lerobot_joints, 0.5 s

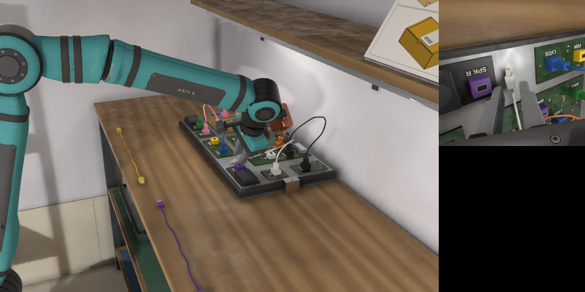R joints 27 10 99 31 77 -21, 707 -208 60, 17 47 -87, 22 84 50, 21. Base. Camera -136 -1011 616, 63 66 -41, 72 -69 -1
{"j1.pos": 27.2, "j2.pos": 10.2, "j3.pos": 99.3, "j4.pos": 30.6, "j5.pos": 76.8, "j6.pos": -20.6, "grip.pos": 19, "forward.pos": 0.0, "left.pos": 0.0, "turn_left.pos": 0.0}

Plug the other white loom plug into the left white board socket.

{"j1.pos": 26.8, "j2.pos": 10.4, "j3.pos": 100.1, "j4.pos": 30.9, "j5.pos": 75.8, "j6.pos": -20.8, "grip.pos": 0, "forward.pos": 0.1, "left.pos": 0.0, "turn_left.pos": 0.0}
